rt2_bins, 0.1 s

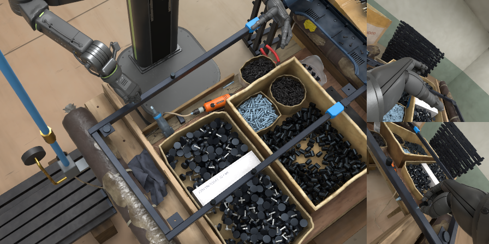R 352 -381 238, 1 0 -100, 92 39 1, 7, tips 13 29 104, 21 49 105, 5 47 105, -8 36 47, -18 35 43. L 489 18 421, 36 -92 -16, -93 -36 -2, 81, tips 13 10 103, 18 -89 104, 3 -89 105, -11 -90 102, -24 -88 86. Camera 954 -660 1590, -30 25 -92, 58 82 3

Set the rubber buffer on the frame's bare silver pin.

0 128 129 124 128 128 128 255 128 128 128 128 128 128 128 128 128 128 128 128 128 128 128 128 128 128 128 128 128 0 128 128 128 128 128 128 128 128 128 128 128 128 128 128 128
